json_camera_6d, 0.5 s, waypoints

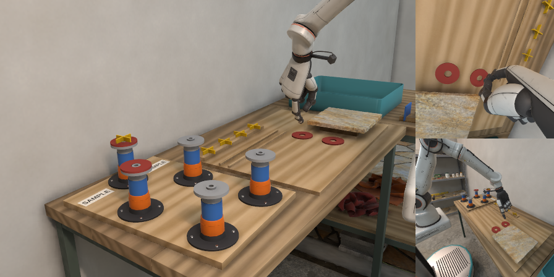R 380 -143 1488, 60 30 74, -62 76 20, 0, tips 46 111 134, 41 156 172, 8 57 91, -14 54 84, -31 53 78. Base. Camera 1355, -4 -94 -34
{"arm": {"position": [0.380, -0.143, 1.488], "rotation": [0.497, 0.583, -0.643, -0.624, 0.755, 0.203], "gripper": 0.000, "thumb": [0.046, 0.111, 0.134], "index": [0.041, 0.156, 0.172], "middle": [0.008, 0.057, 0.091], "ring": [-0.014, 0.054, 0.084], "little": [-0.031, 0.053, 0.078]}, "base": [0.000, 0.000, 0.000]}

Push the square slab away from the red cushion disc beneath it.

{"arm": {"position": [0.410, -0.174, 1.506], "rotation": [0.237, 0.636, -0.734, -0.706, 0.632, 0.319], "gripper": 0.000, "thumb": [0.047, 0.112, 0.135], "index": [0.041, 0.157, 0.172], "middle": [0.008, 0.057, 0.091], "ring": [-0.014, 0.054, 0.084], "little": [-0.031, 0.053, 0.078]}, "base": [0.000, 0.000, 0.000]}
